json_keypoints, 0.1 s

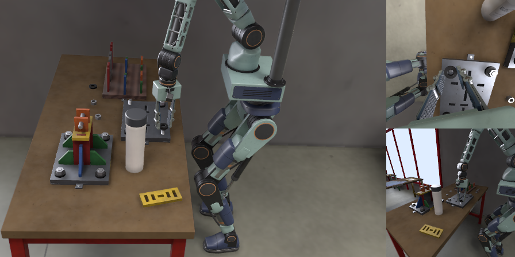R 358 213 823, 1 0 -100, 94 35 1, 36. Base. Camera 456 1716 1839, -12 -82 -56, -99 8 10
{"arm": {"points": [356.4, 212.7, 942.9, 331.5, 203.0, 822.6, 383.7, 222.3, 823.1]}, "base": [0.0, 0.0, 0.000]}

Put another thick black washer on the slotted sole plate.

{"arm": {"points": [356.4, 212.7, 936.9, 334.8, 204.1, 816.9, 378.6, 220.3, 816.9]}, "base": [0.1, 0.1, 0.000]}
